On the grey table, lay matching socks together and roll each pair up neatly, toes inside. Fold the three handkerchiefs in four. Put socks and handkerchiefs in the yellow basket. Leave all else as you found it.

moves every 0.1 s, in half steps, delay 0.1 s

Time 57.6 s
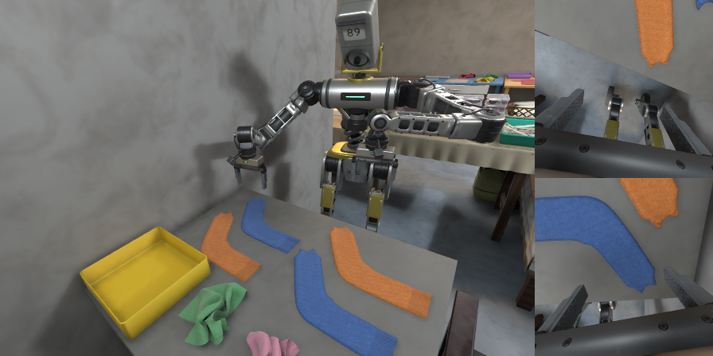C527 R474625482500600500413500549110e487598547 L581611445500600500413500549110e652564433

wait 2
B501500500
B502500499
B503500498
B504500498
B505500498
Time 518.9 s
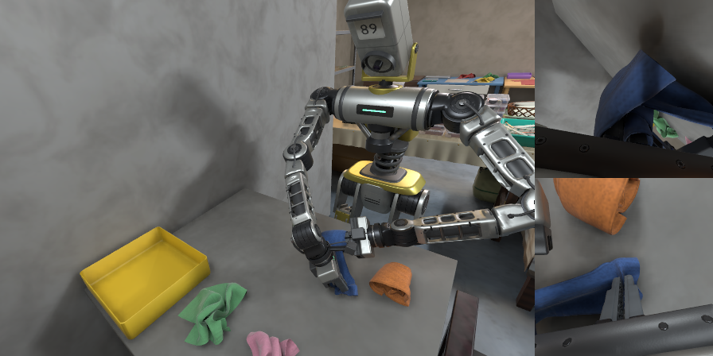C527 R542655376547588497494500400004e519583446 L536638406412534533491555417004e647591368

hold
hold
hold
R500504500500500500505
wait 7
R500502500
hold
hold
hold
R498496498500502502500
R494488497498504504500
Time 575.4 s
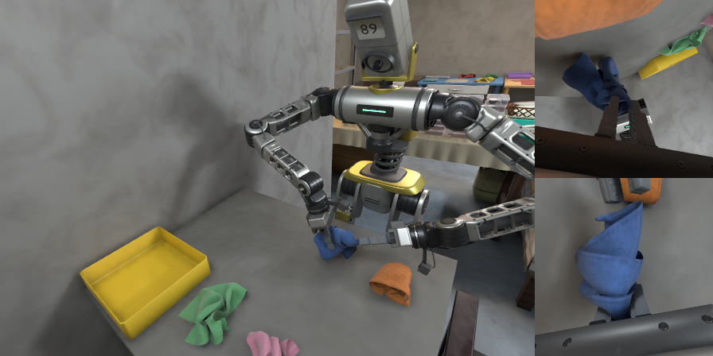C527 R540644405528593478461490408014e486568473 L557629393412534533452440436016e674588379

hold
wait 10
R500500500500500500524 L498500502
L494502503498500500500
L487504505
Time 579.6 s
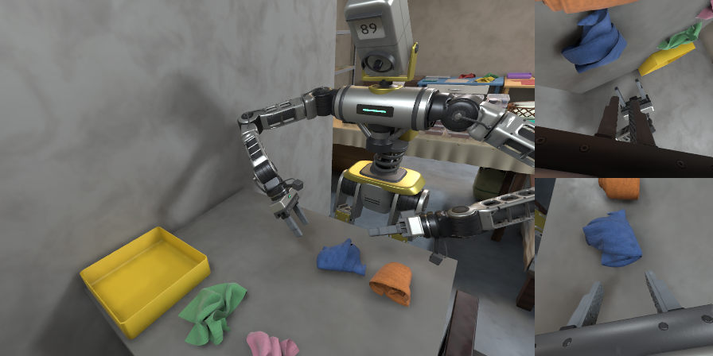C527 R517631414548583472460493409060e479565496 L563622394412535533452439436016e680580379

R489500507498500496500
hold
R500500500500500500500
hold
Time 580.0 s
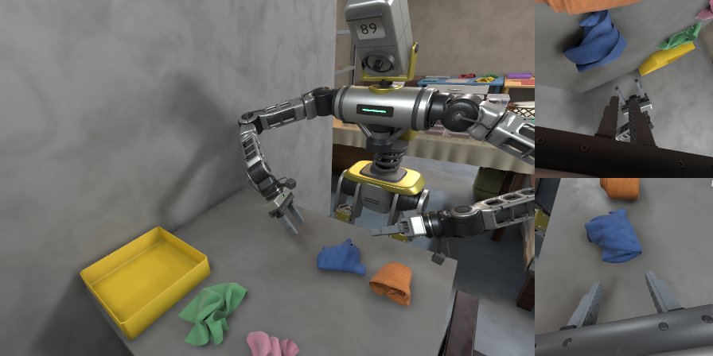C527 R515631415551581472460493409060e479566500 L564622394412535533452439436016e680579379

R500500498500500500470 L500500500498502500508
L500500500496504502500
R502502500 L500500500494506501500
R502502500502500502500 L500500500488514503500
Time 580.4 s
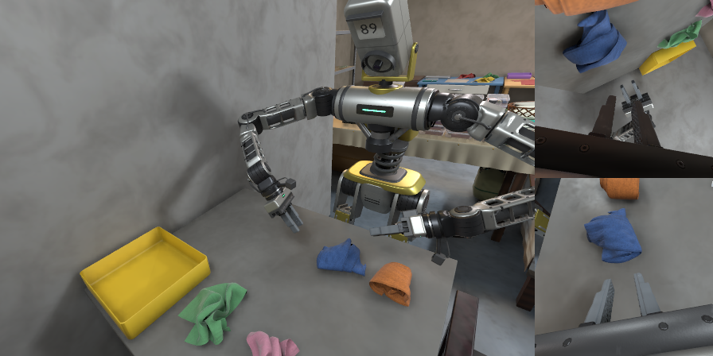C527 R515631415551581472460493409030e479567499 L564622394413535534451438438024e680579379

R504504500 L500500498481520504500
R504504500502502502500 L498500498480522504500e489504491
R504504500502502502500e498492496 L498500498480522504500
R502502500502502502500 L500502498480522504500
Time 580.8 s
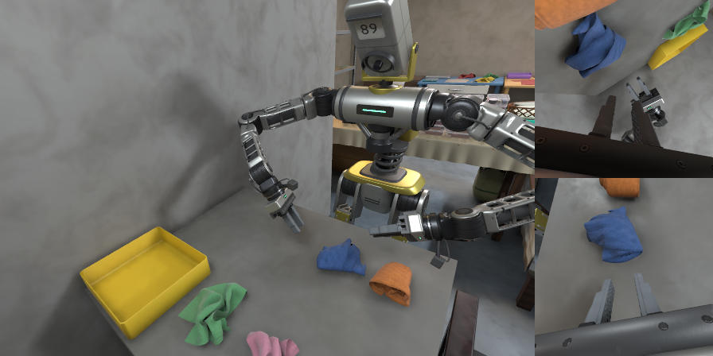C527 R516632415549582472460494409030e479566499 L564622393416537540446431452024e679580378

R504502500502500502500 L502502498480522504500
R504504500502500502500 L500500500480522504500
R504504500502502502500 L498500500479522506500
R504504500502502502500 L500502498479522506500
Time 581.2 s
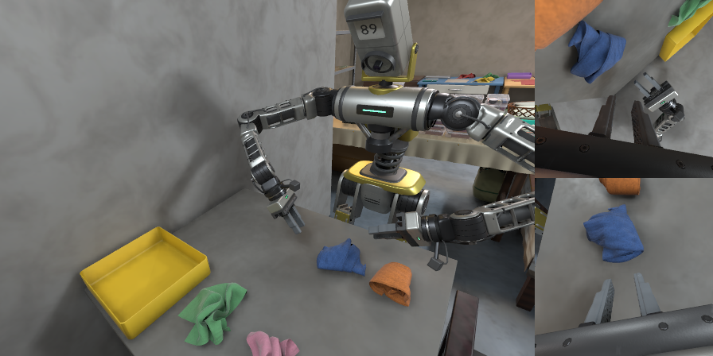C527 R517632415548584473459494409030e479565498 L564622393423542548442422475024e676581377

R504504500 L500502498480522504500
R504504500502500502500 L500502498480522504500
R504504500502502502500 L500502498480524504500
R504504500502502502500 L500502498480524504500
